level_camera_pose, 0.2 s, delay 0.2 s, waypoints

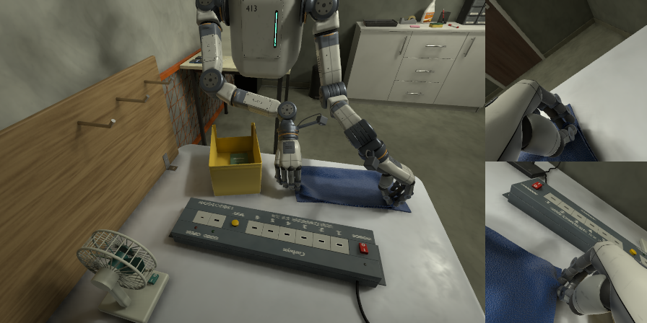R 147 512 525, 12 98 -18, -17 -16 -97, 0, tips 15 45 123, 20 58 126, 5 52 124, -12 49 122, -28 51 109. L 401 512 450, 8 99 -13, -95 11 29, 0, tips 16 -44 122, 20 -59 125, 4 -58 125, -13 -54 122, -27 -56 109. Camera 1259, -2 62 78, 100 3 0
R537628381512598482483484403000t500500500i500500500m500500500r500500500l500500500 L600628363508599487405511529000t500500500i500500500m500500500r500500500l500500500

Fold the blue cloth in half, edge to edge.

R537628380512597479487481403008t500488502i501502499m499509502r500509500l500510500 L601628362512598486405515528001t499506501i500501499m500497500r500493500l499494500
